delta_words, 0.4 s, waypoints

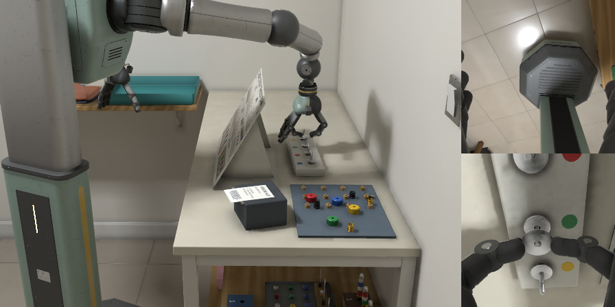R 244 656 1787, 0 100 0, -100 0 0, 21, tips 0 -21 129, 23 86 142, 0 18 130, -23 82 143. L -408 609 2006, 0 100 0, 90 0 -44, 126, tips 0 76 145, 23 -74 147, 0 -74 147, -23 -74 147. Base. Camera 721, 0 37 93, 100 1 0

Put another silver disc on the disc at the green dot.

R down 18 close 15t500503499i500505496m500495498r500500500 L right 0 B500500500
